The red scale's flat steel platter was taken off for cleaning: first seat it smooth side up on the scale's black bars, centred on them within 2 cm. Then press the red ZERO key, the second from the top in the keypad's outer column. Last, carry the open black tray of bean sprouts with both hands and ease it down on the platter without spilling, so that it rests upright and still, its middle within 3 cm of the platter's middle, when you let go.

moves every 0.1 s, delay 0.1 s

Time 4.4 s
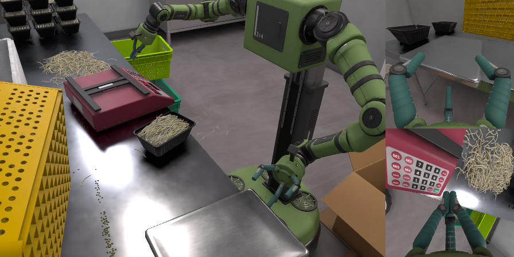C535 R432647599445584498416445500002e516610644 L550673412436507423431450553102e615614422

L474522487505500495500
L474512487504500496500
L480511491
L494511497e491504501
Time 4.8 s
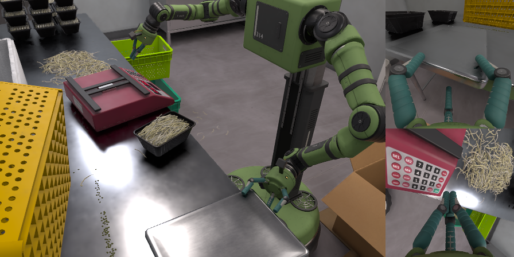C535 R432647599445584498416445500002e516610644 L543679408437513424429450550102e610616423

L506510503
L514510507
L519510510
L517510509
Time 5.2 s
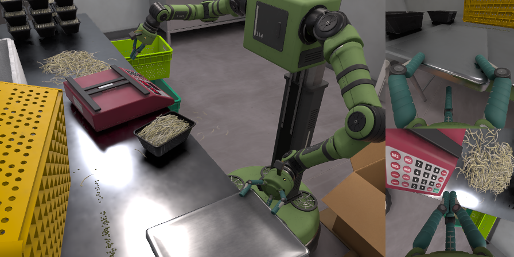C535 R432647600446584498416446500002e516610644 L544680408437511424429451552102e610617423

hold
hold
hold
L505501503502500500494
L505493502500500502490
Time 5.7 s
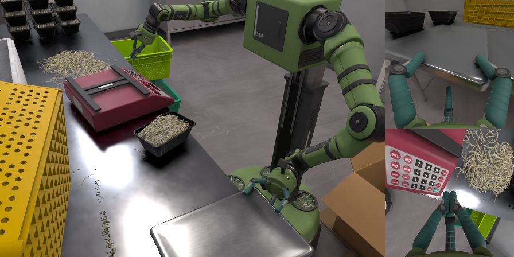C535 R432647600446584498416445500002e516610644 L546680409436511424430451552102e611617423

L504488503498500504490
L499487502496500506490
L497486501494500506460
L497489502494500506463
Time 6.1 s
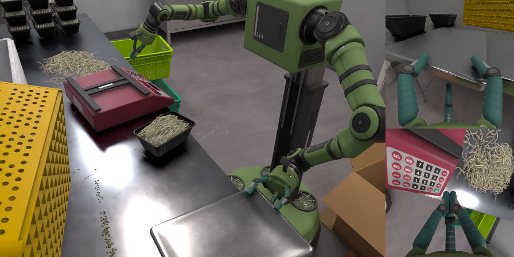C535 R432647599445584498416445500002e516610644 L547676410436506423431450553079e611617423

L498493501
hold
R500500500
L500500500500500500460
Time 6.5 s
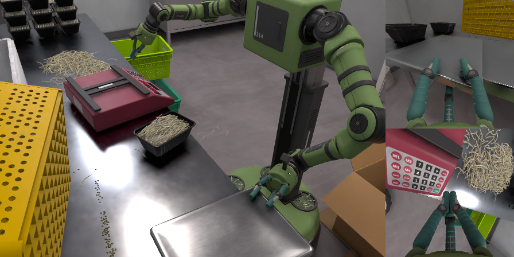C535 R432647599445584498416445500002e516610644 L546674410436500423434450555046e611618424

L500500500500500500460
L500500500500500500464
hold
hold
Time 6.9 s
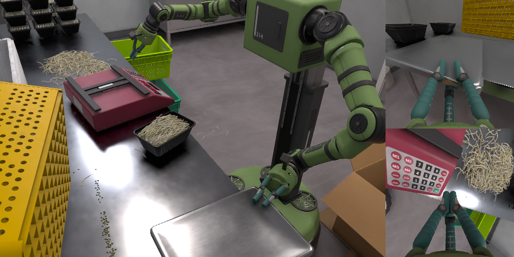C535 R432647599445584498416445500002e516610644 L546674410436500423434450555020e611618424

hold
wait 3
L500492500499500501500
L500483500499500502500
L500470500498500504500
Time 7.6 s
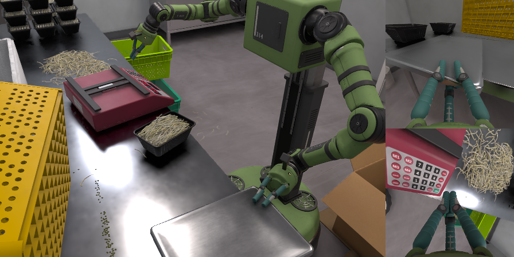C535 R432647599446584498416445500002e516610644 L546674410436501423433450555020e611618424

L500459500497499506500e509481492
L500448500495499508500e510479492
L500442500494500508500
L500444500494500508500
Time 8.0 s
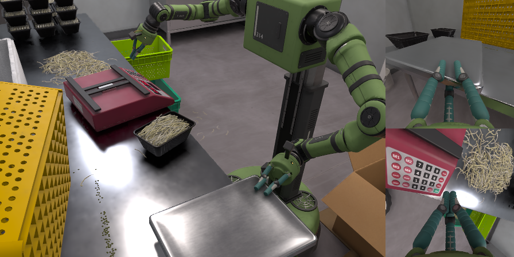C535 R432647599446584498416446500002e516610644 L546658410436497423436447555020e616609420

L500450500494500507500
L500461500495500506500
L500472500496500505500
L500483500497500504500
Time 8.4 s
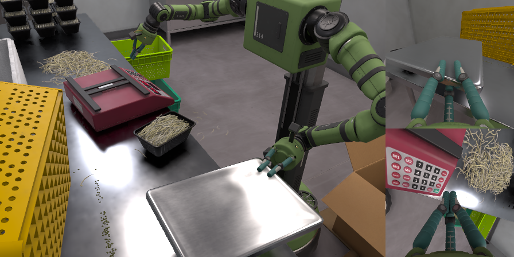C535 R432647599445584498416445500002e516610644 L546644410437491423438446557020e621603419

hold
hold
hold
hold
L497496506497502502500
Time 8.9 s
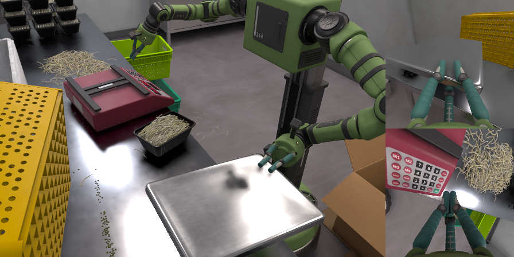C535 R432647599445584498416445500002e516610644 L546643410437489423439445558020e621602419

L493492513497503502500
L487488524496506502500
L482484532497508502500
L476481542497511502500e485506498
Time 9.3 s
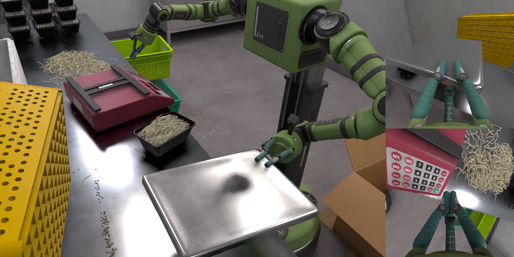C535 R432647599446584498416445500002e516610644 L543640416433488427442446562020e620603419

L471480550497514502500
L466481557497517502500
L462485560497519502500
L460489561498521502500e469515501
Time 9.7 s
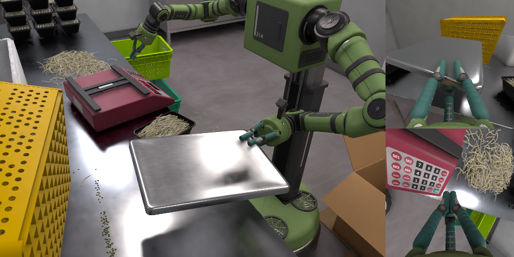C535 R432647599446584498416446500002e516610644 L532634433421487440454447571020e614607419

L458492561498522502500e466515502
L457495560499523502500e463513503
L455497560499523502500e462513504
L453499558499523502500e459511506
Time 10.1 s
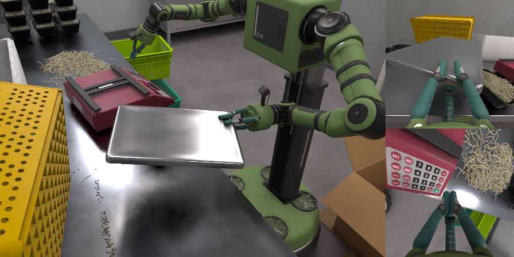C535 R432647599446584498416446500002e516610644 L518633453408487462474447581020e602611420

L452499557499522502500e457509507
L451498556499522502500e456506508
L450498554499521502500e455504510
L449498553499521502500e454502512
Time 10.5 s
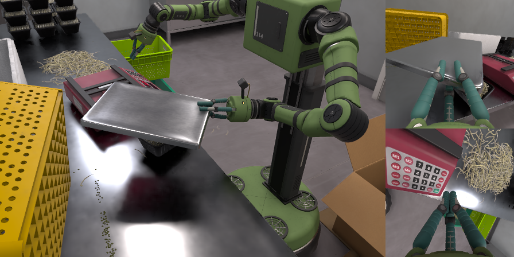C535 R432647599446584498416445500002e516610644 L501633472402487487495448585020e588613422

L448499552500521502500e454500514
L447499551500521502500e453498516
L447498550500520502500e454498519
L446498549500519502500e454496521
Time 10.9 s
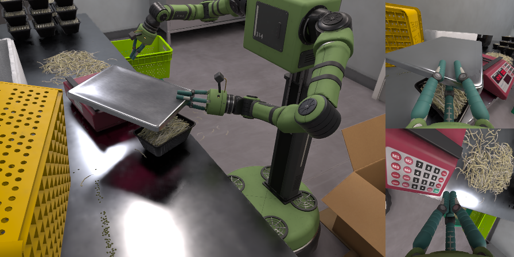C535 R432647599446584498416445500002e516610644 L484633488401487512517448584020e573612427

L446498548500518502500e454496525
L445498547501518502500e455496528
L446498546501518502500e457496531
L448499543500517501500
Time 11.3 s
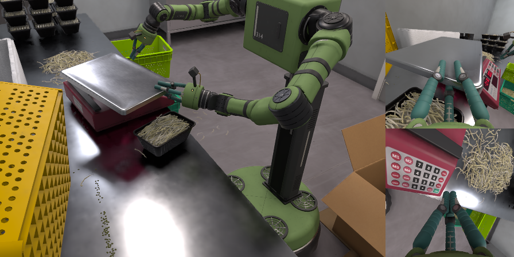C535 R431647599446584498416445500002e516610644 L466633504407487533535449578020e558610435

L451501540500515500500
L457504535498512499500
L464508529497509497500
L473512522494506496500
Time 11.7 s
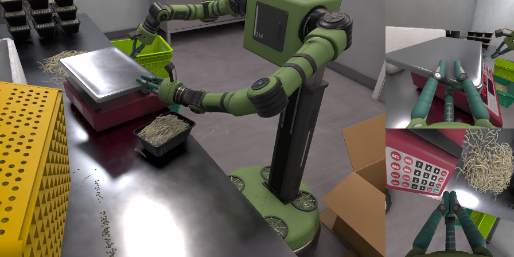C535 R431647599446584498416446500002e516610644 L451634517413491549546450573020e546609446

L481515515493503495500
L488514510493501496500e489496514
L493511506495500497500e492497510
L496505504e495498507
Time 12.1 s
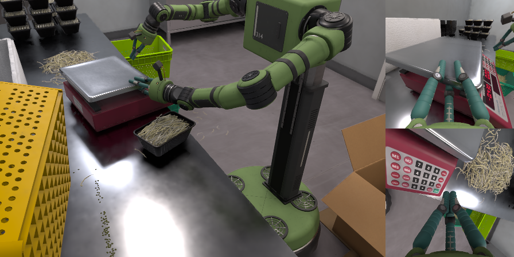C535 R431647599446584498416446500002e516610644 L445639521415503552545453576020e542606451

hold
L500498500502500503500
L501498500503500503500
hold
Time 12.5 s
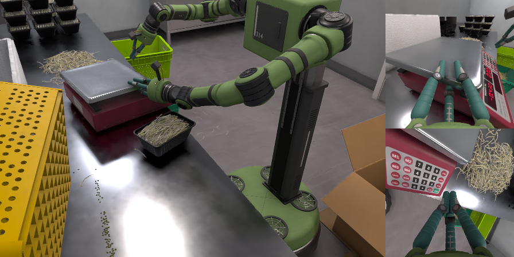C535 R431647599446584498416446500002e516610644 L445640522415503552545453576020e541606452

hold
L501498500502500502500
hold
hold
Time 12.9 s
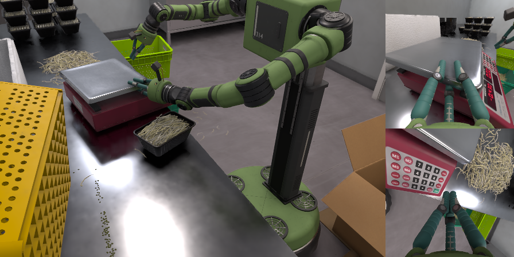C535 R431647599446584498416446500002e516610644 L445640522415503552545453576020e541607452

hold
L501503502503499502500
L502507503503498502500
L502511504
L502511502502499502500
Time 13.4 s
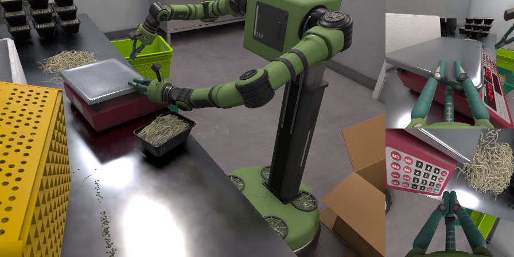C535 R431647599446584498416446500002e516610644 L445642522414502551544451575020e541609453

L501510501
L502510500
L503508497500500501500
L505509495497500499500
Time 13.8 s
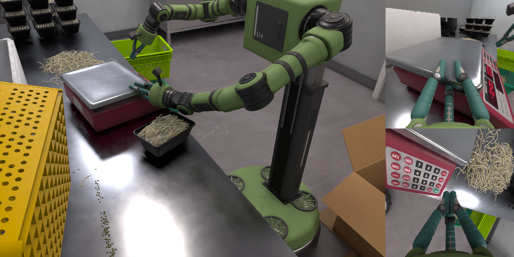C535 R431647599446584498416446500002e516610644 L445645523414501551544450575020e542612454

L504510495496500498500
L503511496495500498500
hold
L502507498
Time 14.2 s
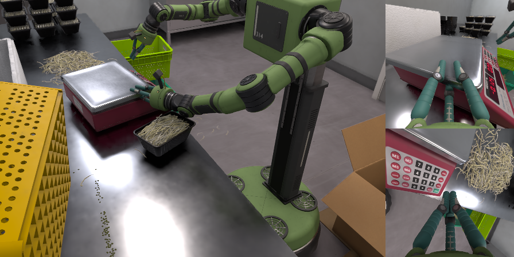C535 R431647599446584498416446500002e516610644 L446648522414502551544451575020e542612454

hold
hold
hold
L501497499497500500500
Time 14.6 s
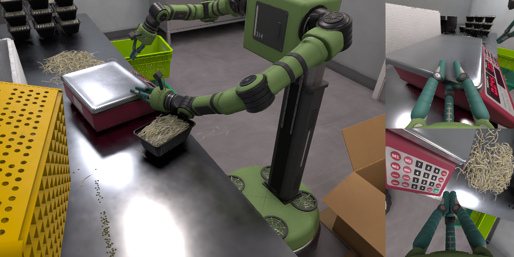C535 R431647599446584498416446500002e516610644 L446648522414502551544451575020e542612454

L500489501498500501500
L499482502500500502500
L498478503502500503500e497489497
L498482503e497491499
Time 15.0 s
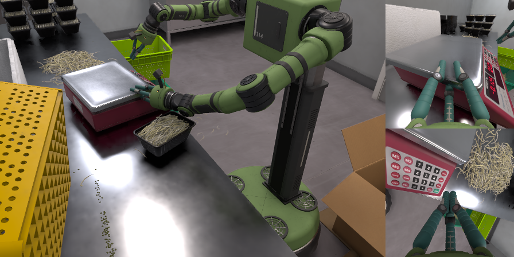C535 R432647599446584498416445500002e516610644 L446646522414503551543452576020e542610453

Le498494500
hold
L501497501
hold
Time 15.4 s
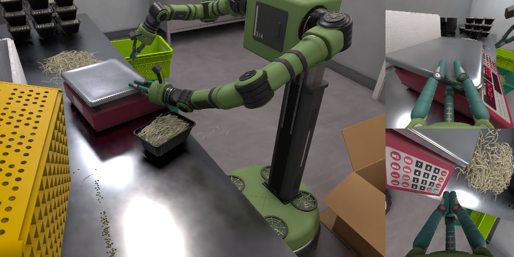C535 R431647599446584498416446500002e516610644 L445642523414502551544451575020e541608453

hold
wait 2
L501497501
hold
hold
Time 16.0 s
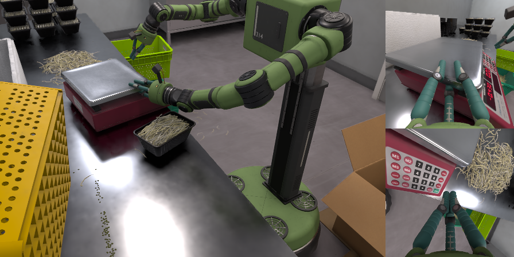C535 R431647599446584498416446500002e516610644 L445642523414502551544451575020e541608453

hold
hold
L501499500
L501500500501499503500
L501502500
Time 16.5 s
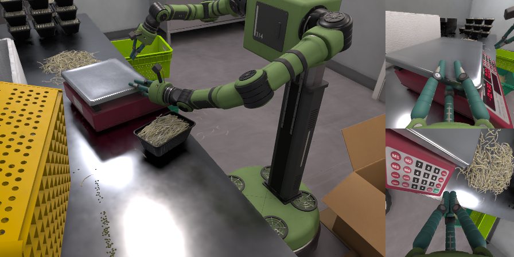C535 R431647599446584498416446500002e516610644 L445642523414502551544451575020e541608453

L501504500
L501505500
L501506501
L501504501
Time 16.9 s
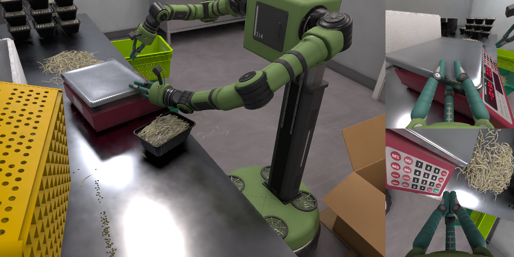C535 R431647599446584498416446500002e516610644 L445644523414501551544451576020e541610454

hold
L501499500
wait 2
L502501499
L503504499501499501500
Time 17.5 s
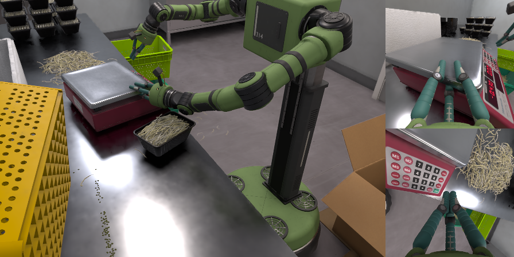C535 R431647599446584498416446500002e516610644 L445645523414501551544451576020e541611454

L504506497499499500500
L505506496498499499500
L504507496497500499500
L503509497496500498500
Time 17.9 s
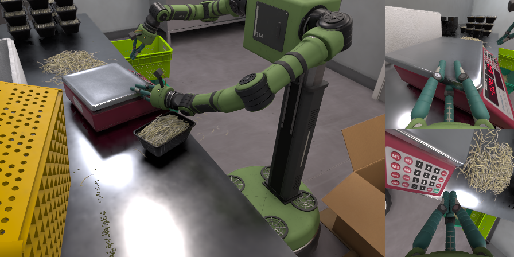C535 R432647599446584498416445500002e516610644 L447647522413503550543452576020e542611454

hold
hold
hold
L501503499
